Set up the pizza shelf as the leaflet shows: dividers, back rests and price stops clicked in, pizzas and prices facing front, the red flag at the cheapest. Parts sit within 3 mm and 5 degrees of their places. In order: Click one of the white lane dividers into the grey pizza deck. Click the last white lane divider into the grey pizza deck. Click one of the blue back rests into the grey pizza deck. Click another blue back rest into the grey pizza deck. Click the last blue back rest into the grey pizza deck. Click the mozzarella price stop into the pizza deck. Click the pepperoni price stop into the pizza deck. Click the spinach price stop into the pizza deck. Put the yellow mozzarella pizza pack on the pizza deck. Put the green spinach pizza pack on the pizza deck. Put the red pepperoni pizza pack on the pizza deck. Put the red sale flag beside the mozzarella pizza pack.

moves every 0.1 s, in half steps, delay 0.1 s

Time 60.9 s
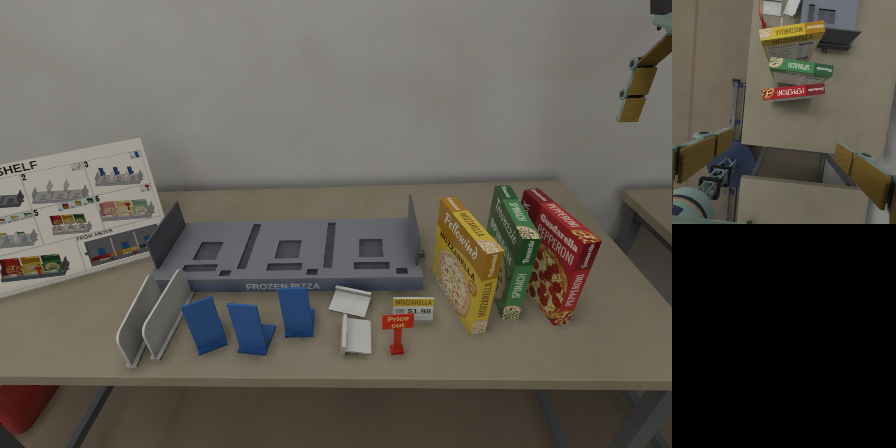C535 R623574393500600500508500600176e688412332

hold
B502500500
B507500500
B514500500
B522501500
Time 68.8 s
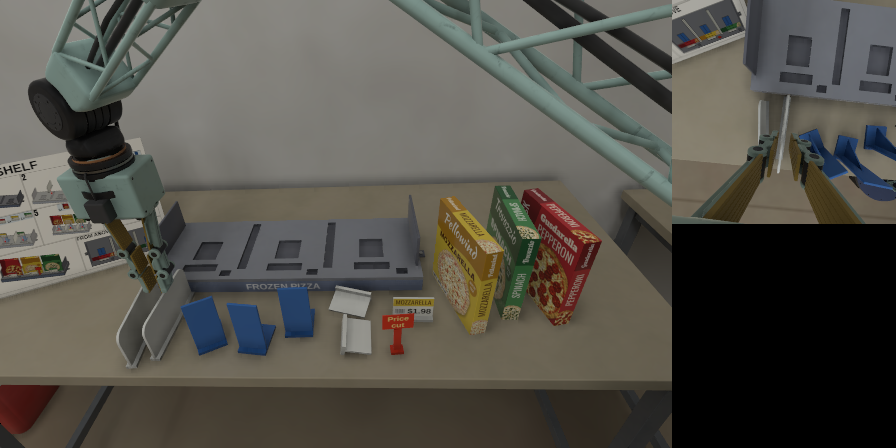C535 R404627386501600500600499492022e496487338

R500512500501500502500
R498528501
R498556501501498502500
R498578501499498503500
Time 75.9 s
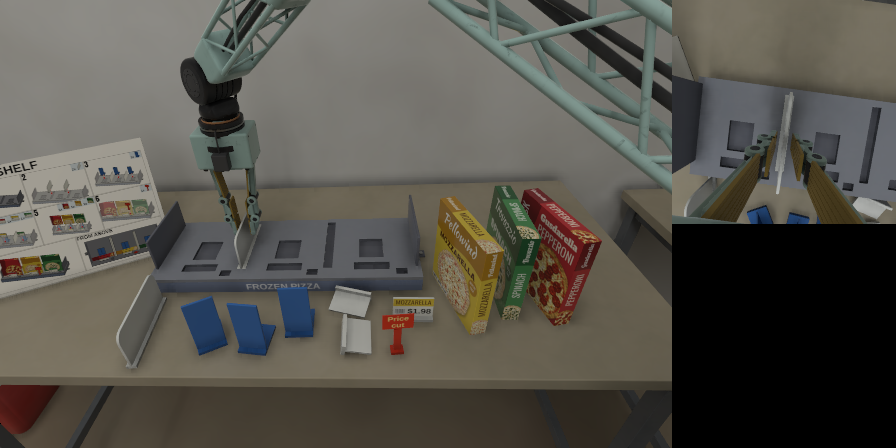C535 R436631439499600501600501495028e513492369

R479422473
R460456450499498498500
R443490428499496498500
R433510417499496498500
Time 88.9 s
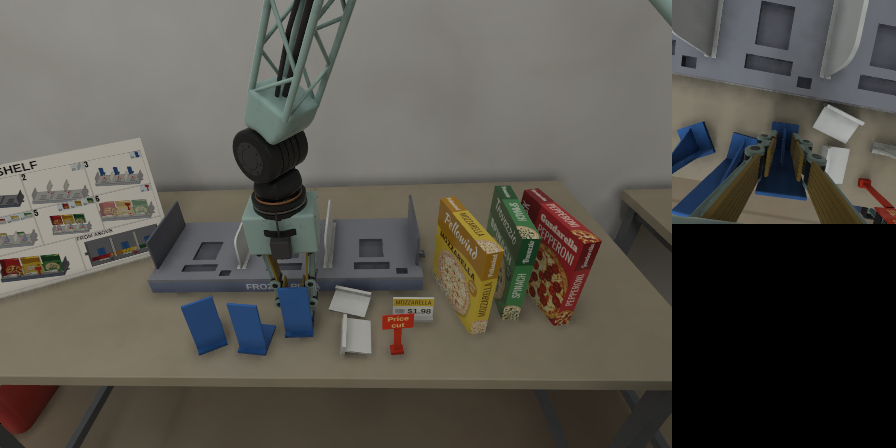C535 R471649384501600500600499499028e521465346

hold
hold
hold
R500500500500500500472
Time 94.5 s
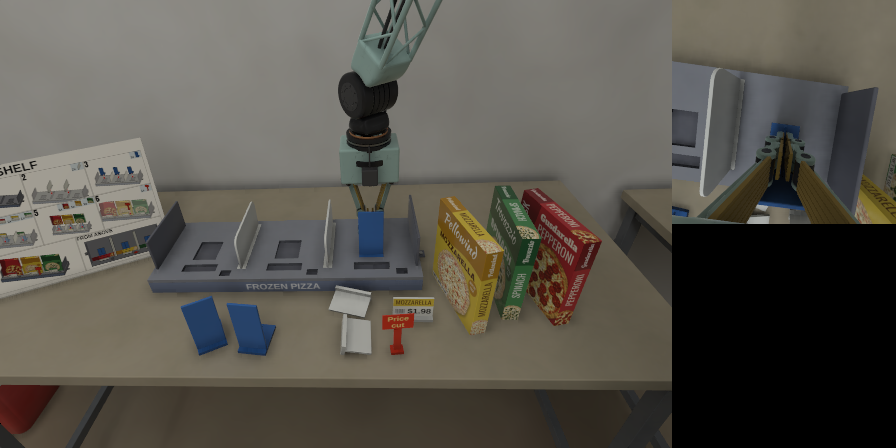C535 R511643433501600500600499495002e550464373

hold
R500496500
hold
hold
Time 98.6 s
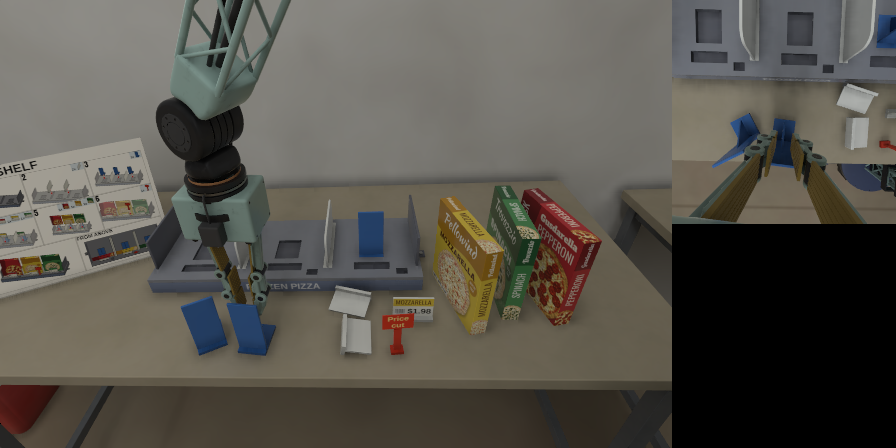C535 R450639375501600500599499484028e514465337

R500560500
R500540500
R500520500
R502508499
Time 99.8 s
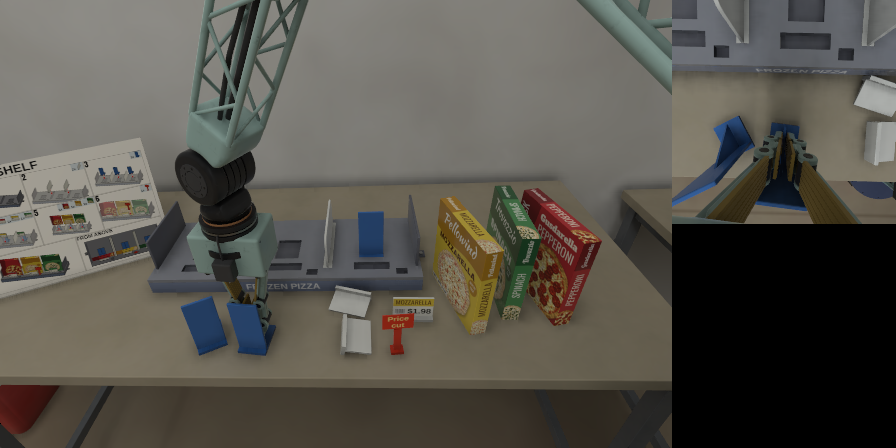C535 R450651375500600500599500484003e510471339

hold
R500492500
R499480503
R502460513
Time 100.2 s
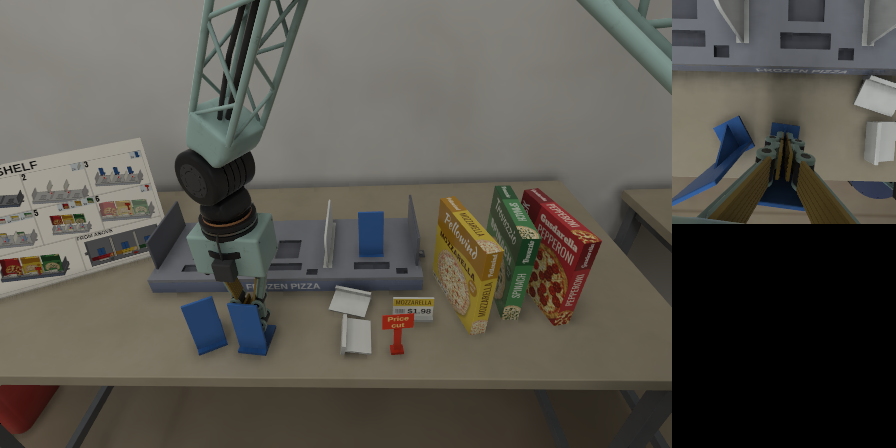C535 R450650375500600500599500484002e511470339

R504440531
R510436556500496500500
R514452583500494500500
R517474602500494500500
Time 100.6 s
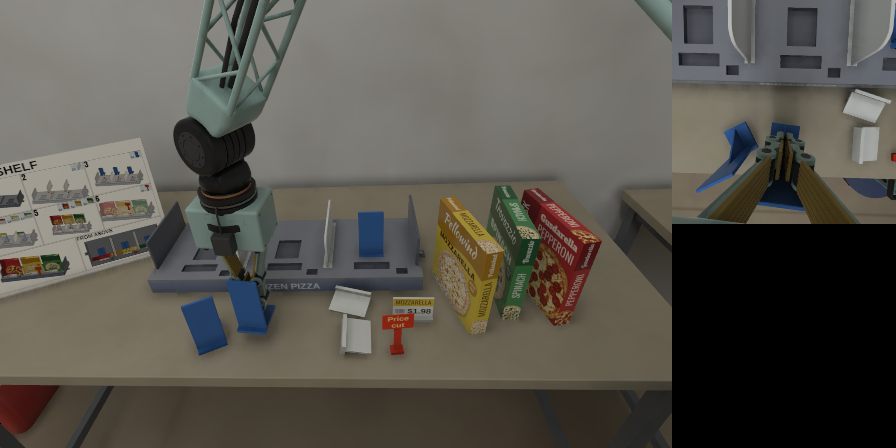C535 R452638384499600500599501486002e518465342

R519484608500494500500
R520486610503494501500
R520488610503494501500
R517488610503494501500
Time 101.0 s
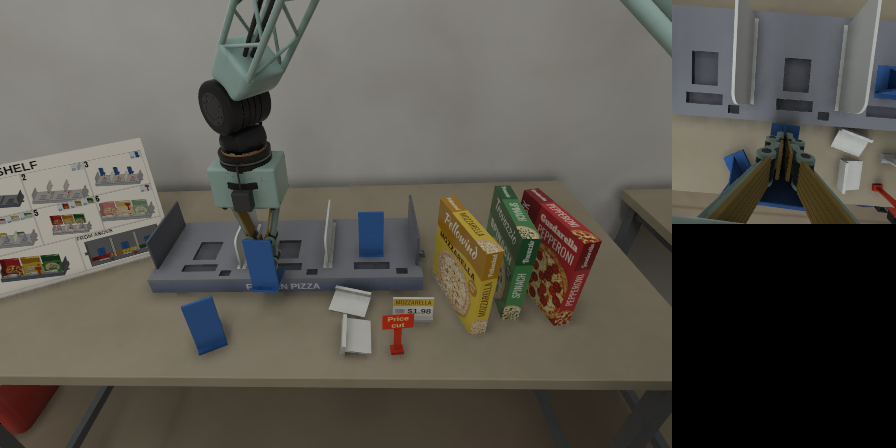C535 R456634407499600499600501490002e523469355

R517488610504494499500
R517496602504496499500
R514508587
R510518561503498501500
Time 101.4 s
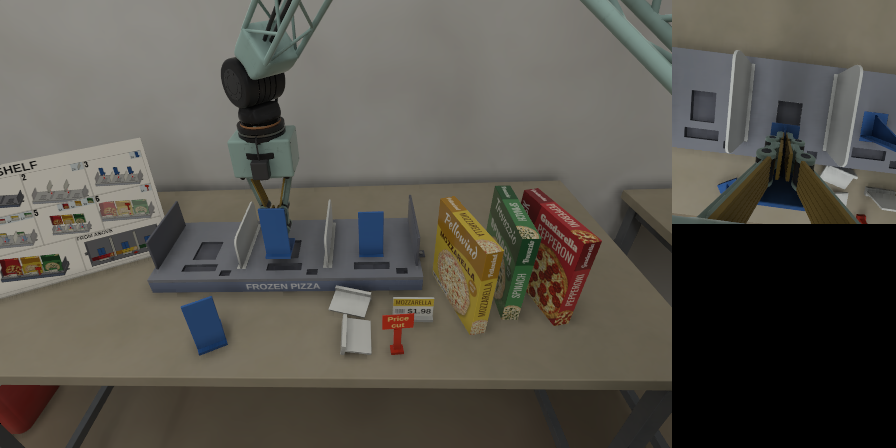C535 R460632429500600498600500494002e526476366

R506528530
R502524511
hold
hold
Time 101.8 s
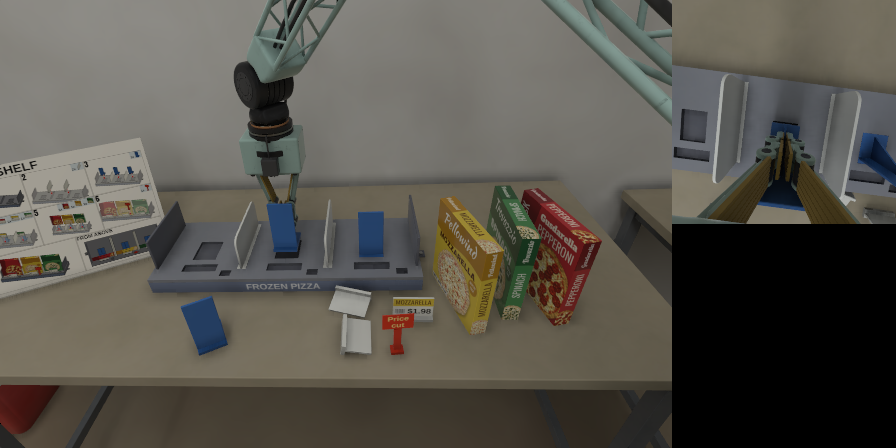C535 R461637435499600499600501495002e526479369

R499498498
hold
R499506498
R499512498500498500500
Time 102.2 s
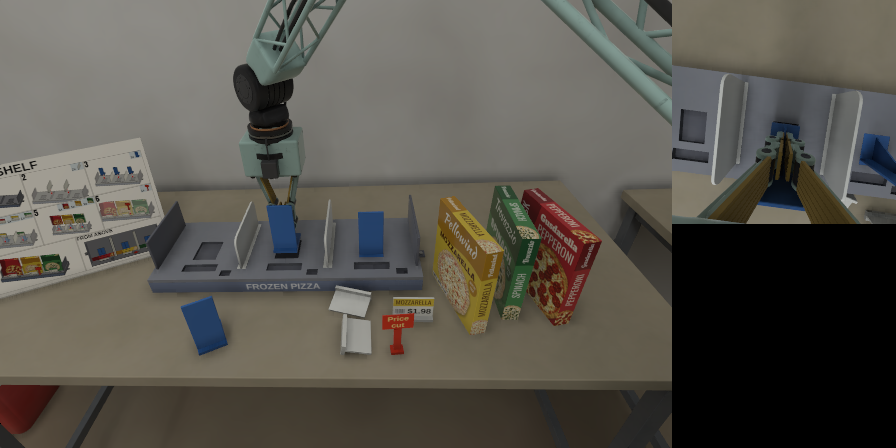C535 R461637435499600500600501495002e526479369

R499520498
R500522500
R500522500
R500524500
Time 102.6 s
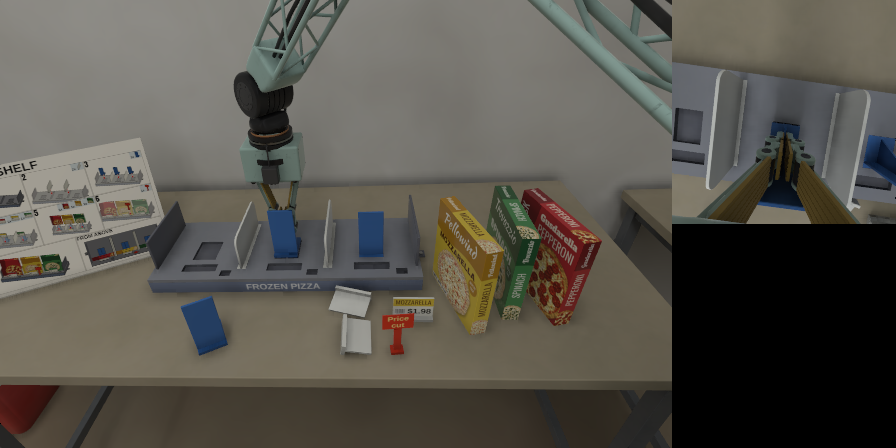C535 R461641435500600500600500496002e525481370

R499528498
R499528498
R499530498
hold
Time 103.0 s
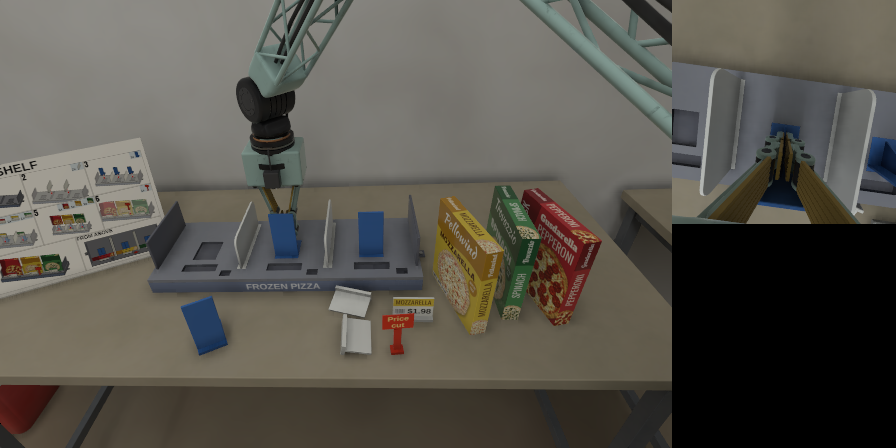C535 R461643435499600500600501495002e524482371

R499526498
R499514498
R499506498
R499498498
R499494498
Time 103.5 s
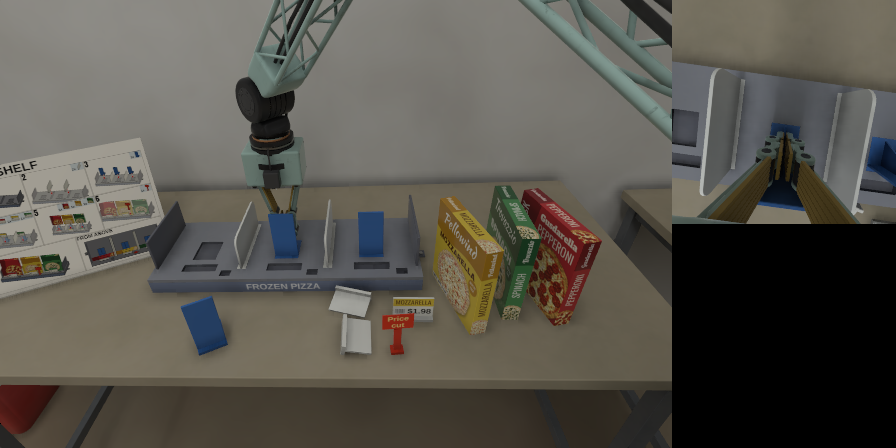C535 R461643435500600500600500495002e524482370

hold
hold
R499494498500500500522
hold
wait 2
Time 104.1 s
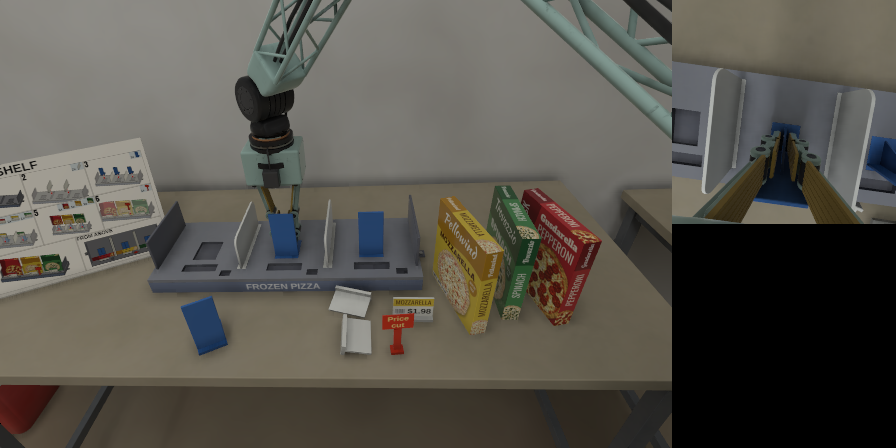C535 R461642435499600500600501495023e524482370

hold
hold
R500494500
R500482500
R500458500
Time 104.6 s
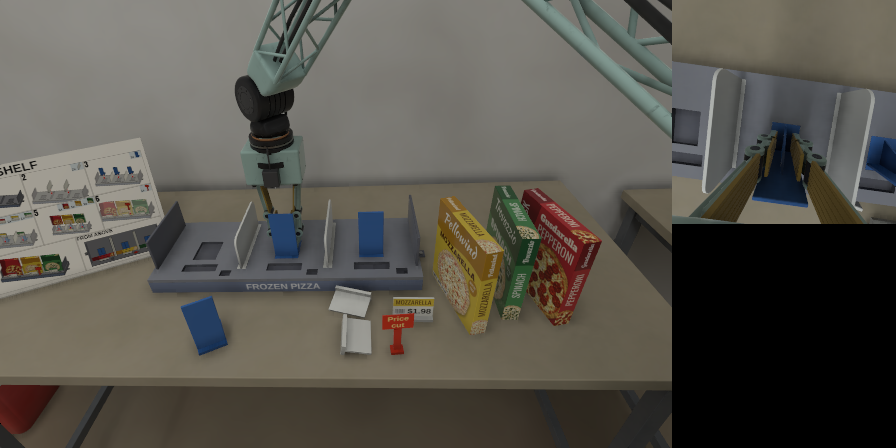C535 R461641435500600500600500495028e525481370

R500430500
R500408500
R500396500
R499400498
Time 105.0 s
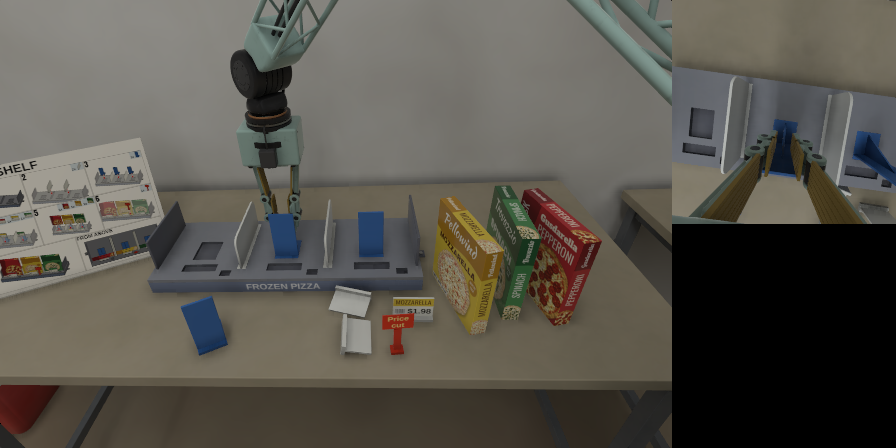C535 R461625435499600500600501495028e530472365

R497408495
R486436480499498498500
R473468460499494498500
R458498436499488498500
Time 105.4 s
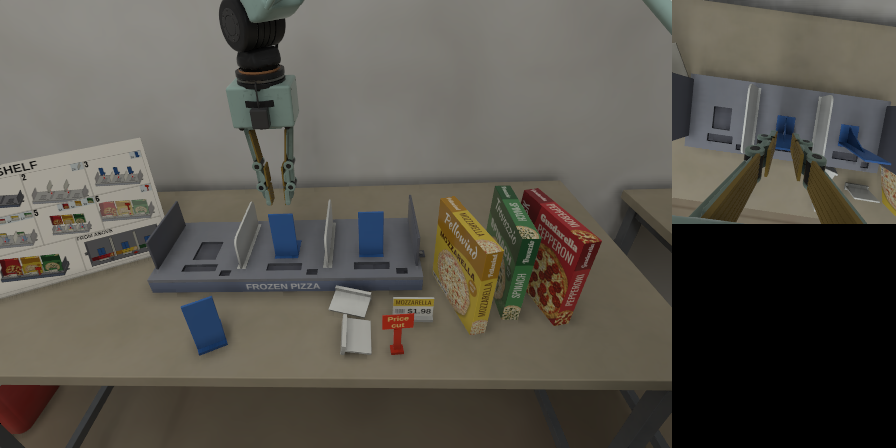C535 R459608432499600500600501496028e532465359

R449512419499482498500
R445516409500476500500
R442518406500474500500
R442516409500474500500
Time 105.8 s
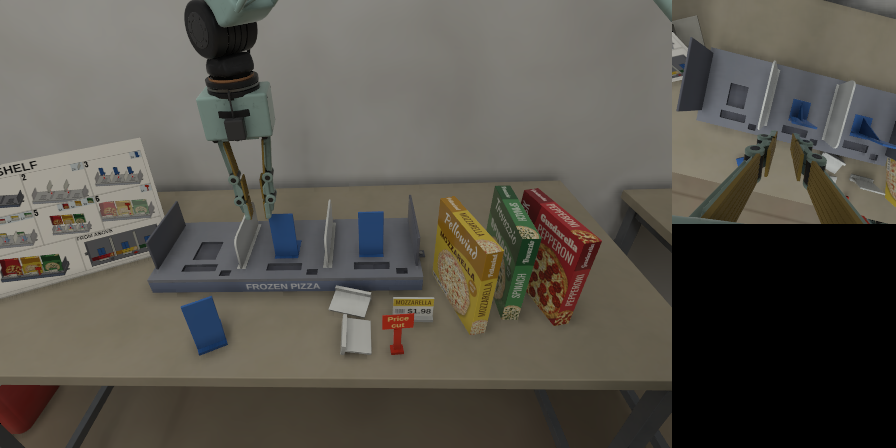C535 R450610417500600500600500508028e527464352

R442516406500474500500
R444518408498474501500
R443516410498474501500
R445516414498476501500
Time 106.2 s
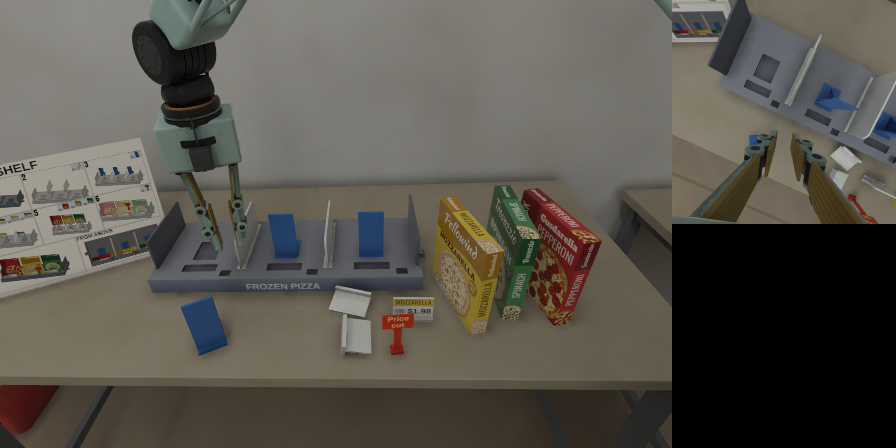C535 R437614397500600502596500528028e519464341

R449516416498480501500
R461512432498486501500
R472508456
R484504477497498502500
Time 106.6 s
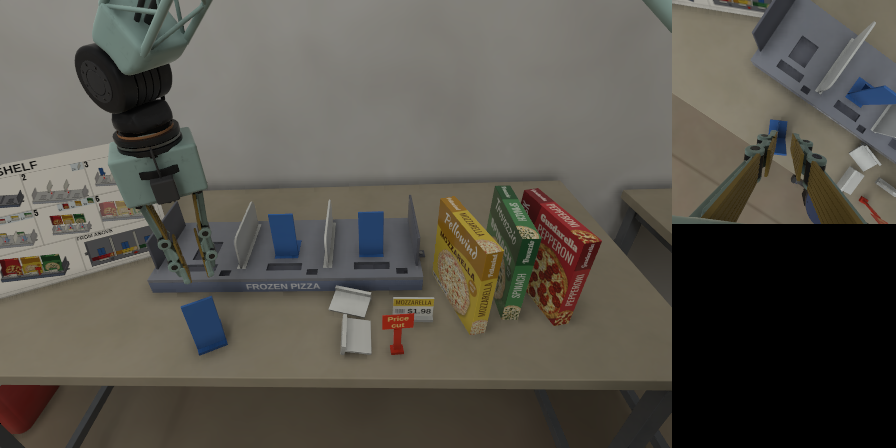C535 R426617379500600502591499542028e511466331

hold
hold
hold
R500500500
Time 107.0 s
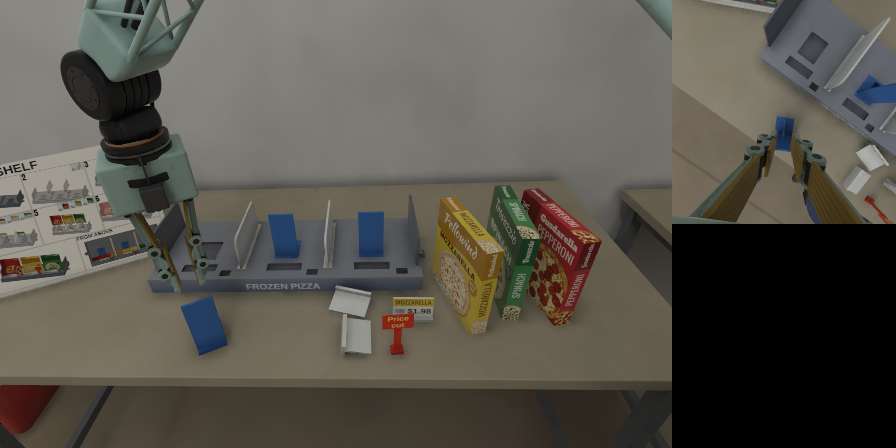C535 R425618377500600501591500542028e511466331

R500506500
R502518499
R503540501
R501564502497500499500
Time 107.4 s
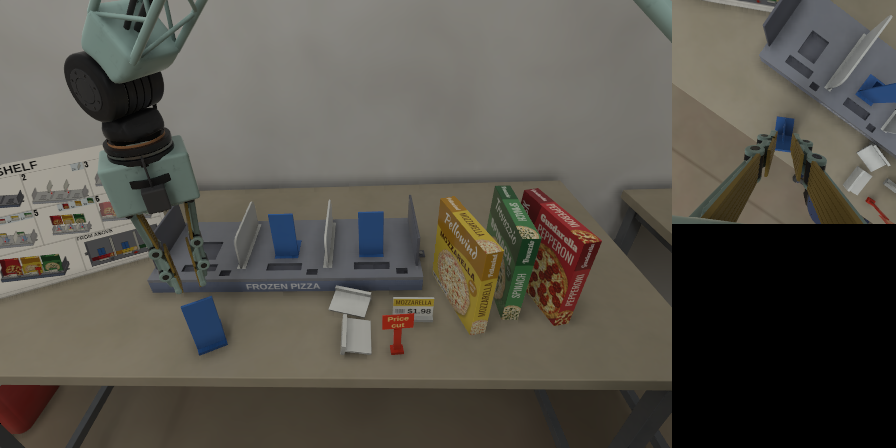C535 R425619377499600501591500542028e511466332

R501584502
R498596501
R501594497
R500582500
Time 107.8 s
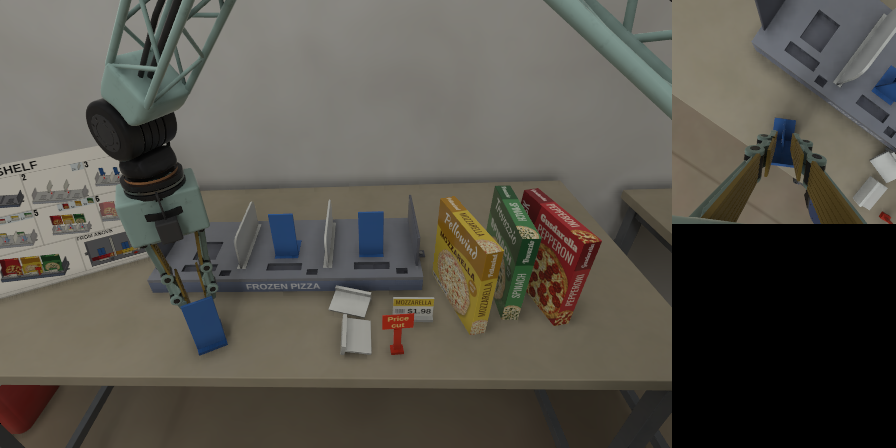C535 R425635378500600499591500542028e504475336

R500560500
R500540500
R500522500
hold
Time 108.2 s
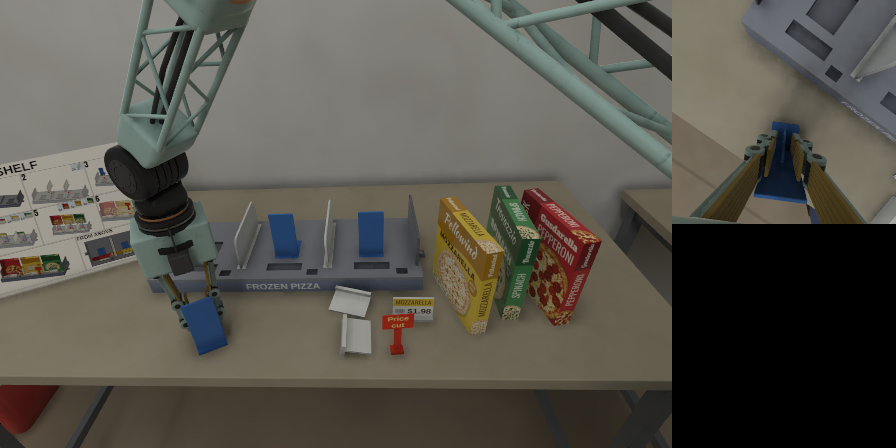C535 R425650378500600499591500542028e499483338

hold
R500500500
hold
R500500500500500500472
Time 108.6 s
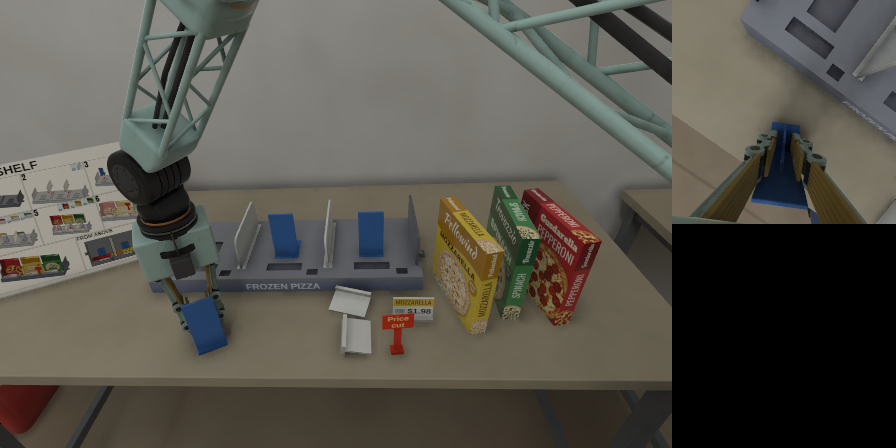C535 R425651378500600499591501542028e499483338

hold
R500500500
hold
hold
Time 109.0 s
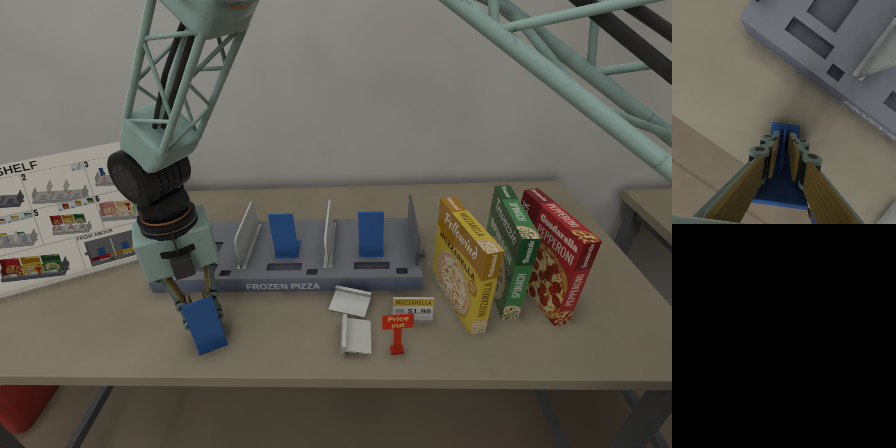C535 R425651378500600499591501542004e499483338

hold
hold
hold
R500492500
R501480502
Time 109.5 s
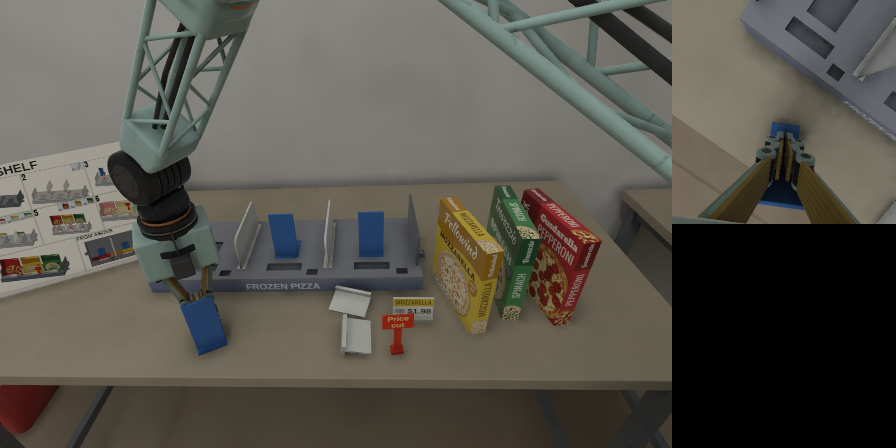C535 R425651378500600499591501542002e499483338

R499458513500504500500
R493438532500510500500
R485436556500516500500
R480454584499520498500
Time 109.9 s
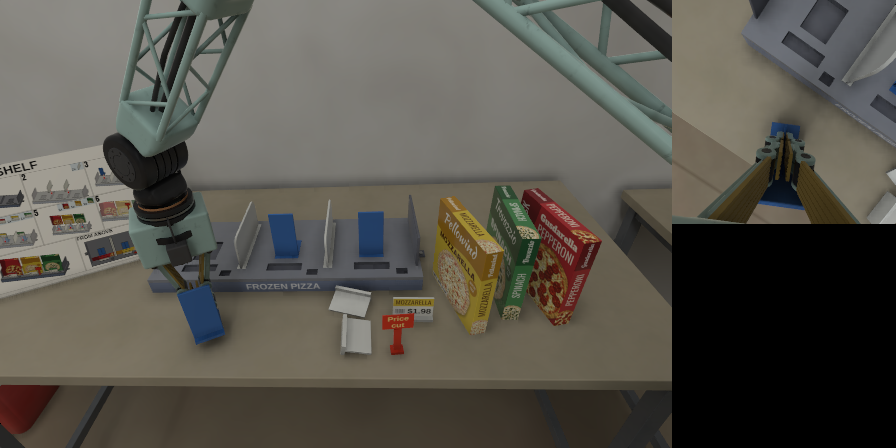C535 R425643380499600500592501539002e502479338

R474476603499524498500
R472486611500526500500
R472488611504526502500
R474490610504526502500
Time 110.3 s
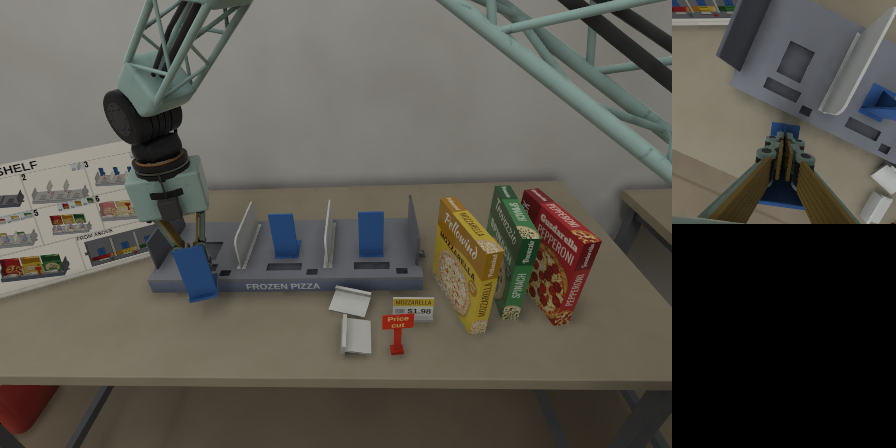C535 R419635403501600498598499521002e502489351

R474490610504526502500
R474490613504528502500
R474496603504524502500
R478508588504518502500
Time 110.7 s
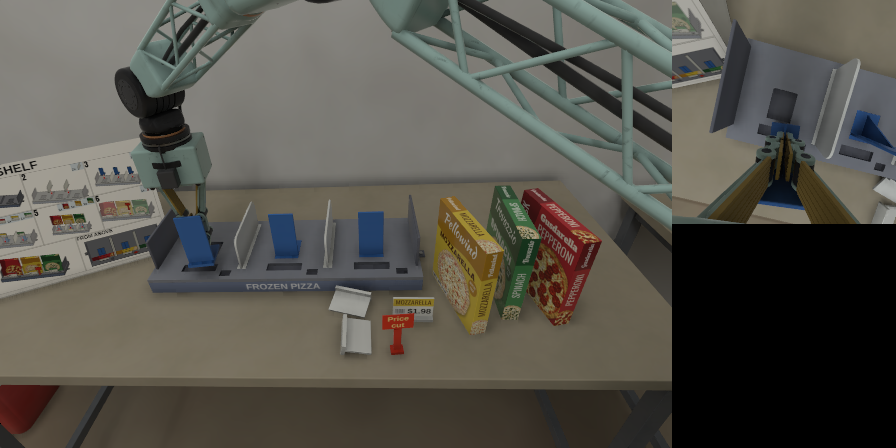C535 R414632426501600498600499502002e500505363

R484522562504510502500
R491530533
R496526512504502502500
R499514503
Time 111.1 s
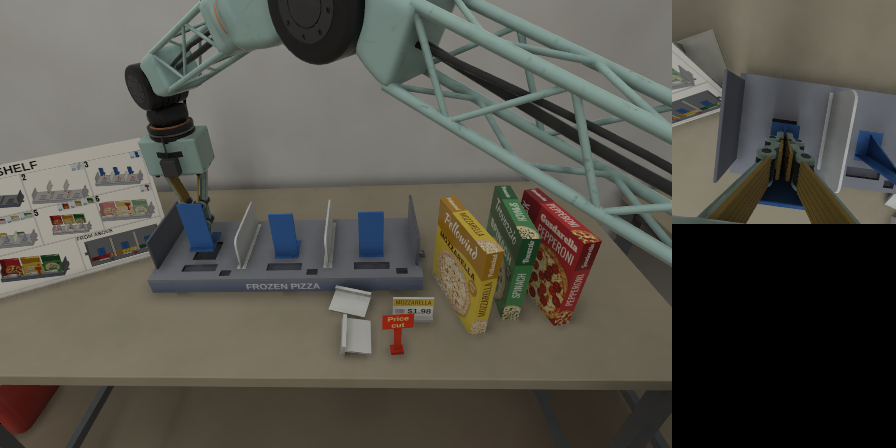C535 R411636437501600499600499495002e499514368

hold
hold
hold
R500510500
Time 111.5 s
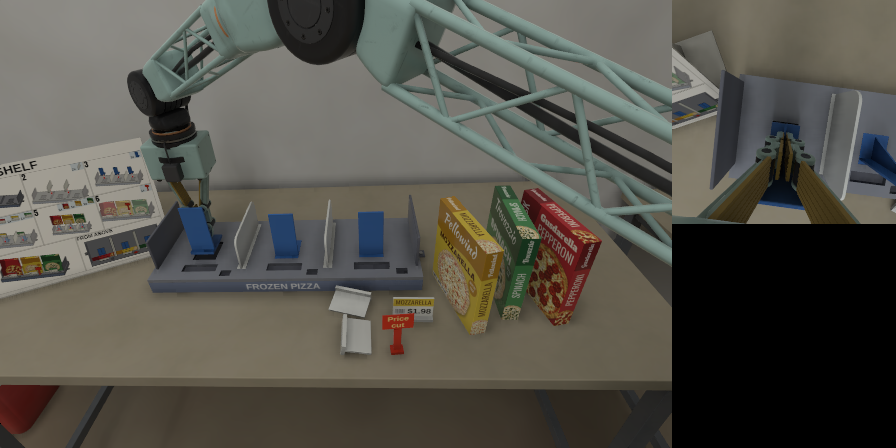C535 R411637437500600500600500495002e499514368

R499518498498500501500
R499524498
R500522500
R500524500
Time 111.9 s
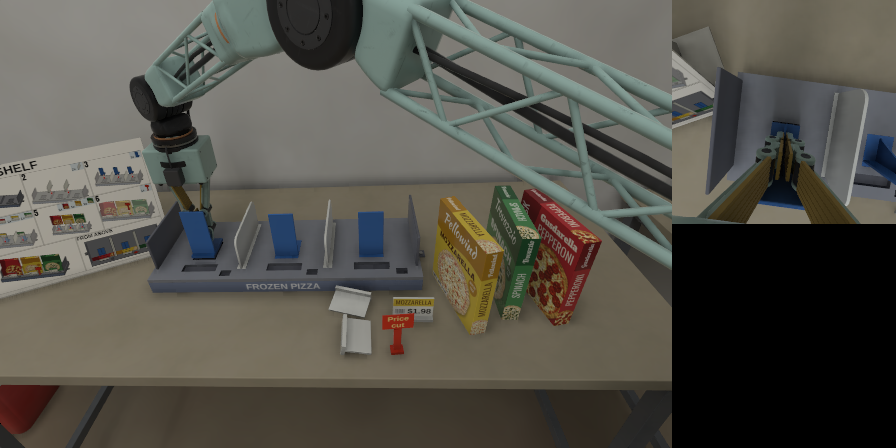C535 R411641437500600499600500495002e498516369

R500528500
R500526500
R502532499
hold
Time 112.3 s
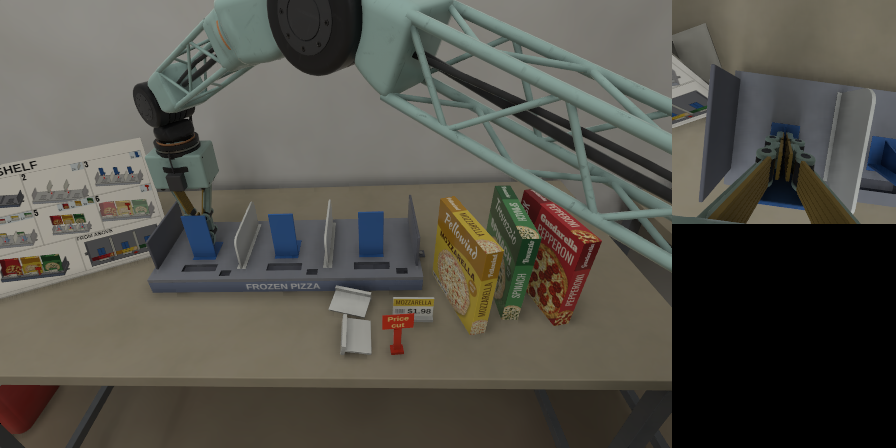C535 R411643437499600500600501495002e498517369

hold
R502522499
R502512499
R502504499
R500498500
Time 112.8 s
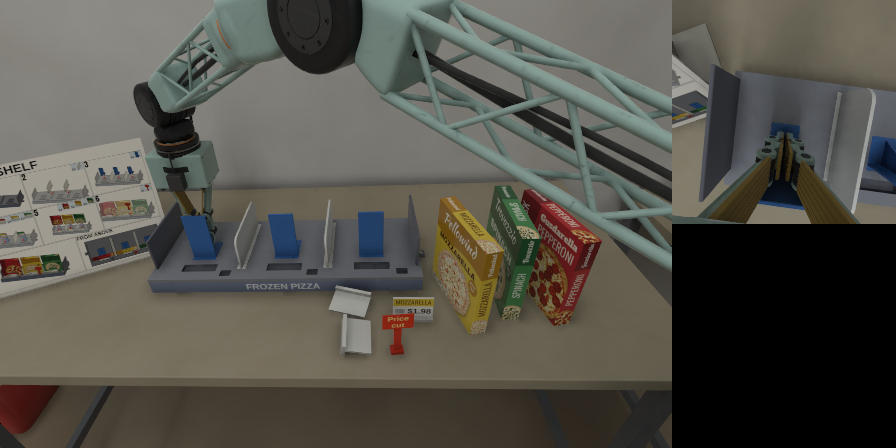C535 R411643437499600500600501495002e498516369

R500496500
hold
hold
R502496499500500500540
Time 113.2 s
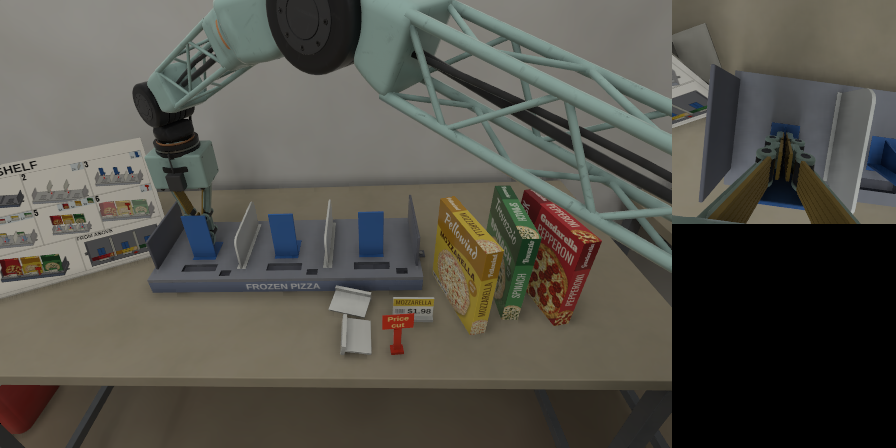C535 R411643437499600500600501495002e498516369

R502496499499500498540
R502496499499500498540
R498500501500500500540
R500502500500500500540
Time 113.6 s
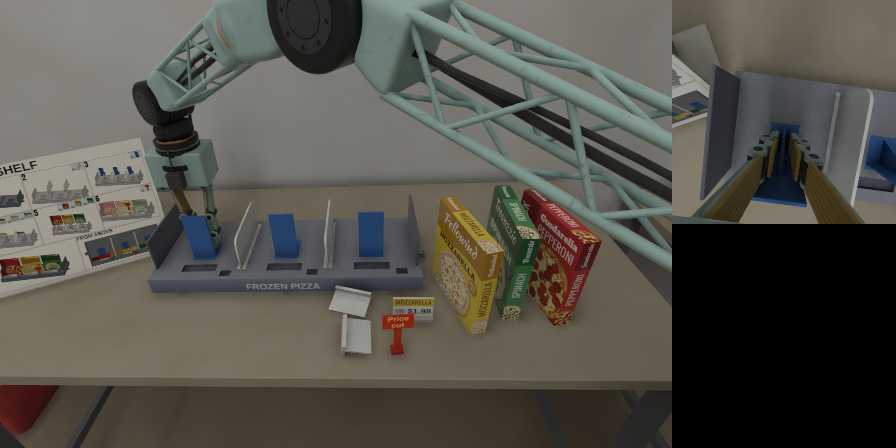C535 R411642437500600499600500495036e498516369

R500500500500500500540
R500500500500500500540
hold
hold
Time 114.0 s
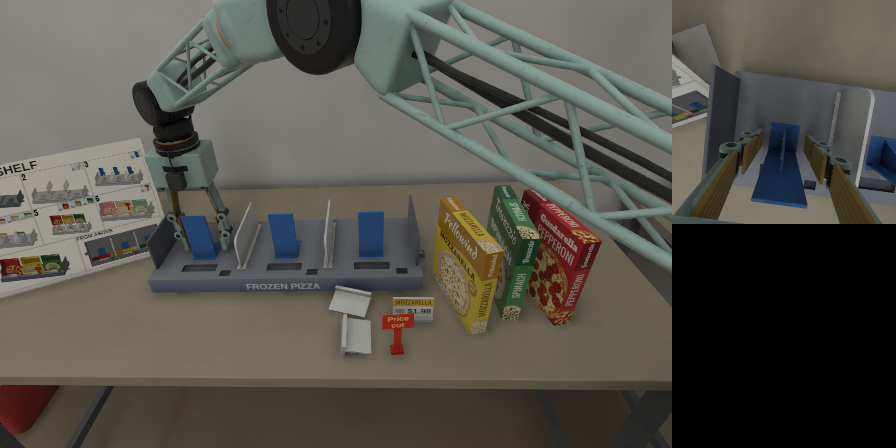C535 R411642437500600499600500495093e498516369

hold
R500494500
R500482500
R500456500
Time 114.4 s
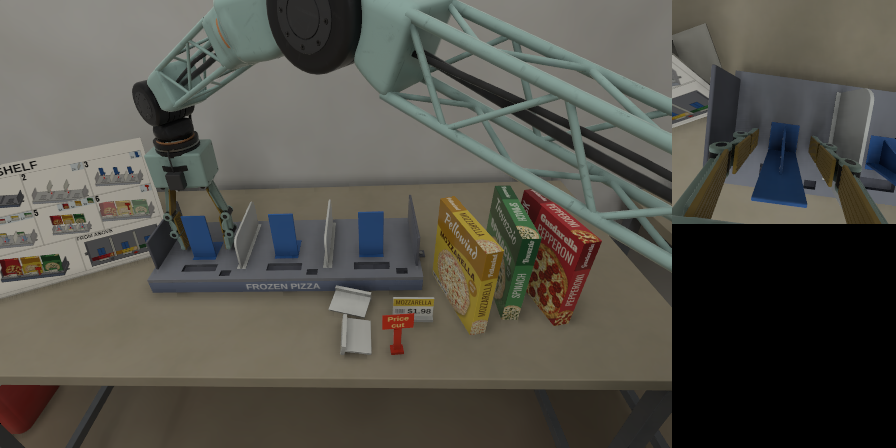C535 R411641437500600499600500495097e498515369

R500428500
R500406500
R500394500
R507392495
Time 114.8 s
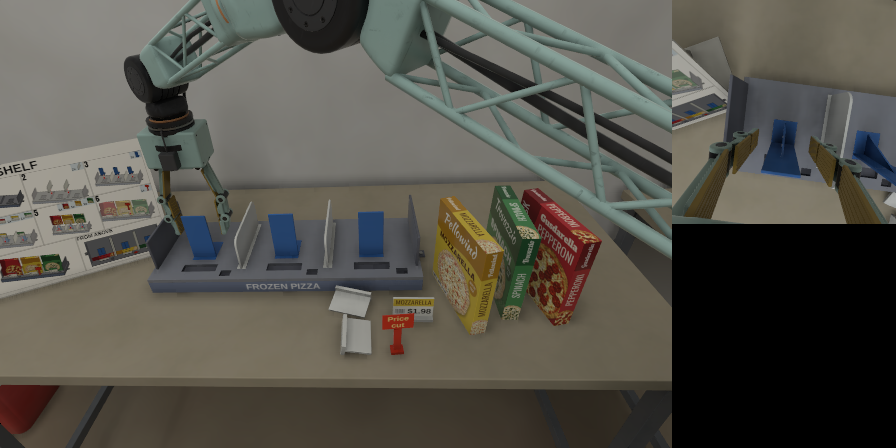C535 R411625437499600500600501495097e501507367

R516394491
R539412483
R564442473
R586476463
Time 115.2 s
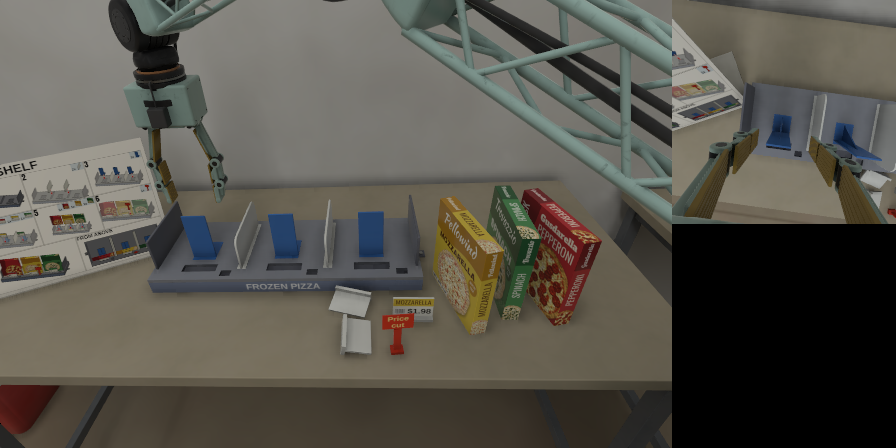C535 R417605434499600500600501495097e509490362

R594504457
R597522455
R599528456
R600528458
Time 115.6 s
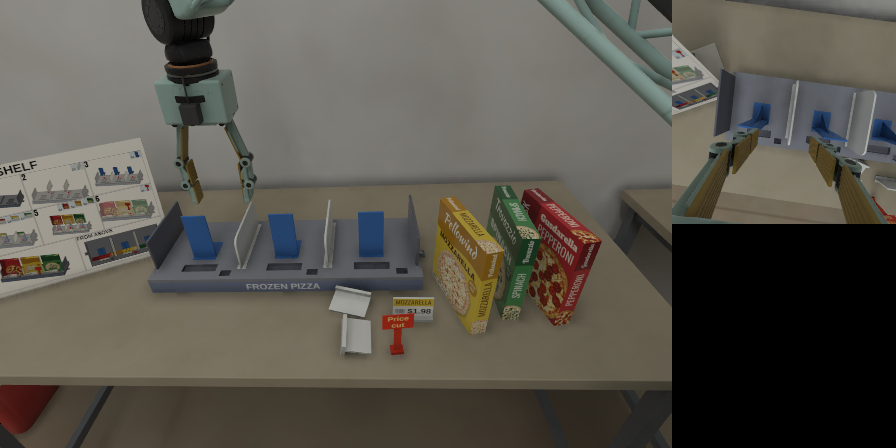C535 R434606427498600500600502495097e519475357

R597528457
R596528456
R599528456
R601530457
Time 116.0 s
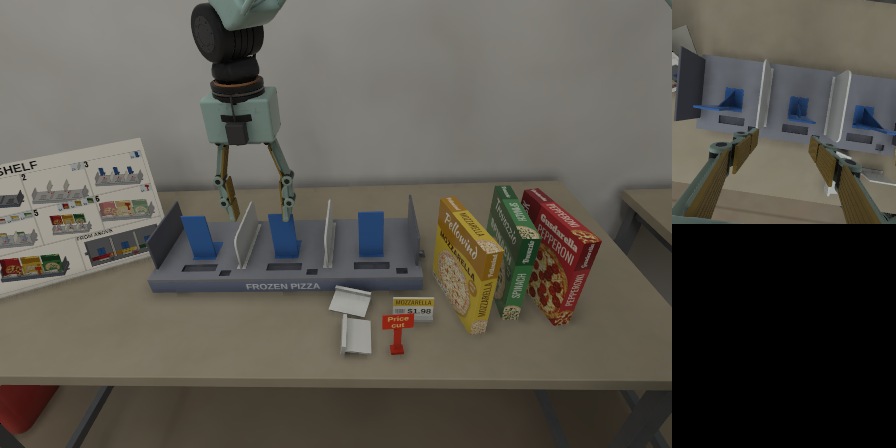C535 R457613416498600500600502495097e533459351

R597530457498502497500
R596528456
R599528456
R598530459498500494500
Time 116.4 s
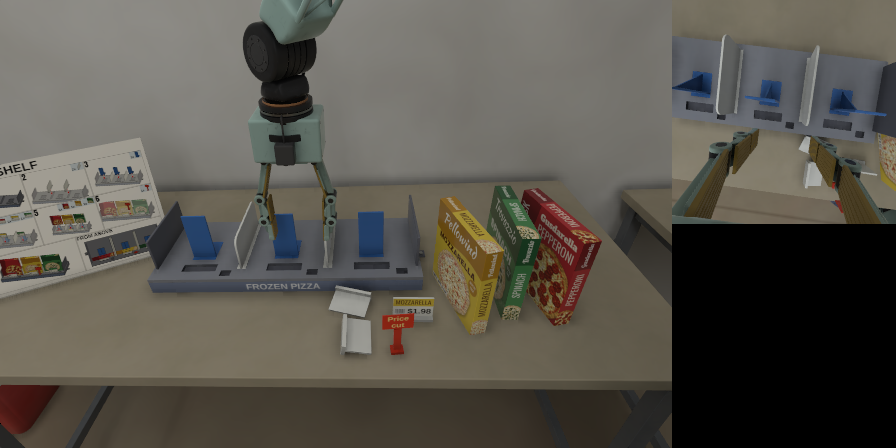C535 R478619407498600501600502494097e542451348

R597530457
R596530456
R599530456
R597530457498502497500
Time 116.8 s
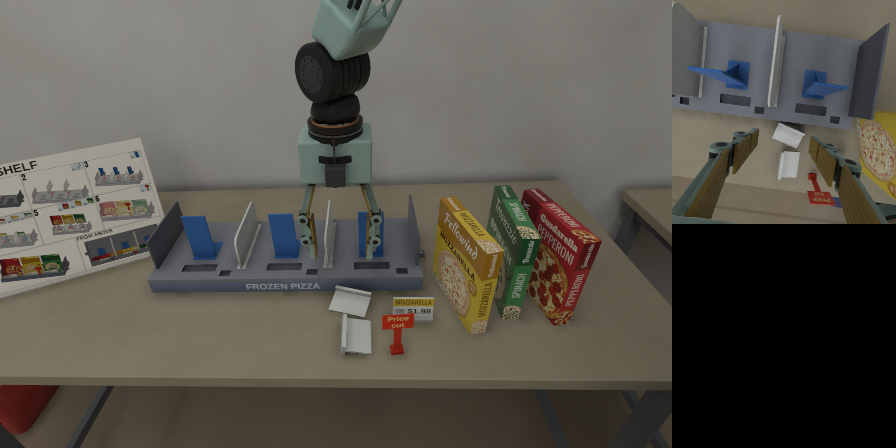C535 R496625399499600501600501494097e548447346

R597530457
R595528459
R589526460
R572520467
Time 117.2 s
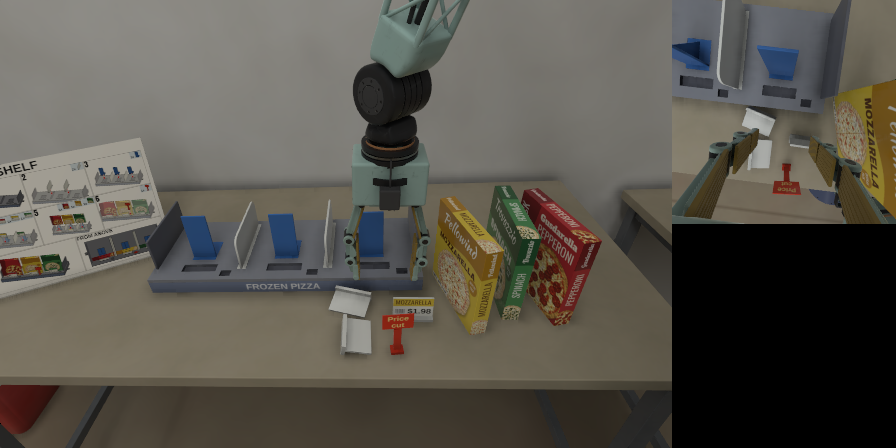C535 R520632388498600500600502493097e557442346

R548514479
R525508490
R508504497
hold
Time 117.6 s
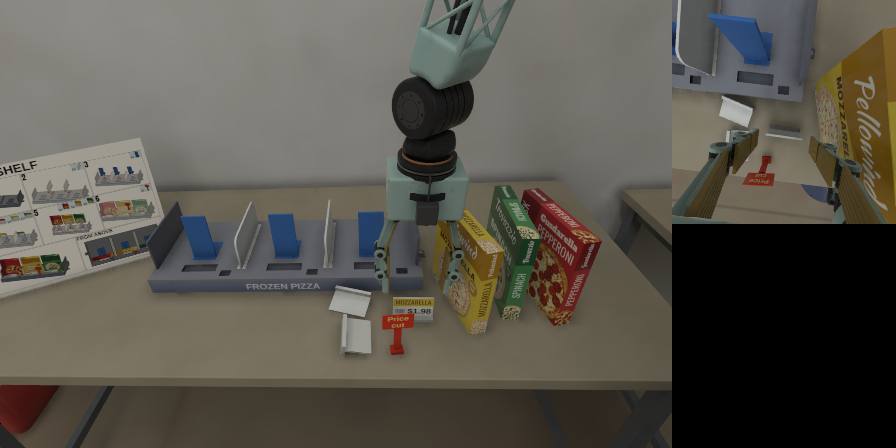C535 R529634384499600500600501493097e559442347

hold
hold
R498508501
R498520501502500499500
